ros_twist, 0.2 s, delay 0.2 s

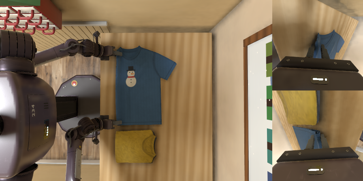R 324 -69 825, 64 -1 -77, -76 2 -64, 22. L 332 307 826, 65 -1 -76, 76 -1 65, 22. Base. Camera 457 69 2092, -2 3 -100, 100 -2 -2

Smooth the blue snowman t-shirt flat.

right_twist: {linear: {x: -0.002, y: 0.001, z: 0.006}, angular: {x: 0.00, y: 0.00, z: 0.00}}
right_gripper: {position: 0.022}
left_twist: {linear: {x: 0.000, y: 0.003, z: 0.008}, angular: {x: 0.00, y: 0.00, z: 0.00}}
left_gripper: {position: 0.022}
cmd_vel: {linear: {x: 0.000, y: 0.000}, angular: {z: 0.00}}
